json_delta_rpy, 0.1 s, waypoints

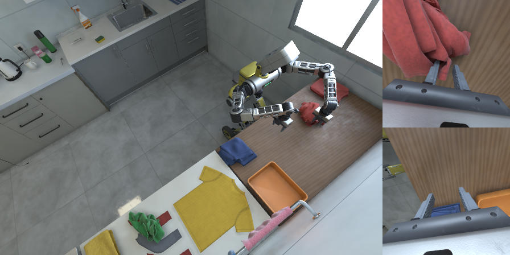R 420 -211 202, 0 0 -100, 100 0 0, 59. L 522 127 46, 0 0 -100, 100 0 0, 33. Base. Camera 706 -923 1345, -49 18 -86, 55 82 -14

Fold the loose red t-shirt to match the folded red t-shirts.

{"right": {"position": {"x": 0.8, "y": -0.1, "z": -0.1}}, "left": {"position": {"x": 0.1, "y": 0.5, "z": -3.8}, "rotation": {"roll": -0.7, "pitch": -0.1, "yaw": -0.7}}}
